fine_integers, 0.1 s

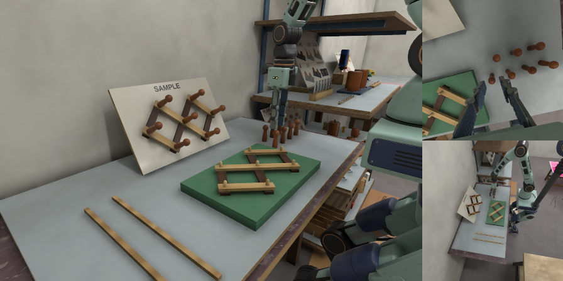R 403 -59 831, 1 0 -100, 1 -100 0, 38. Base. Camera 25 705 1073, 63 -69 -36, -74 -67 0
40284,-5920,83055,-31399,-174,-96,3813,0,0,0

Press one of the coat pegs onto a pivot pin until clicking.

40257,-5773,82259,-31404,-178,-98,3813,8,-1,0
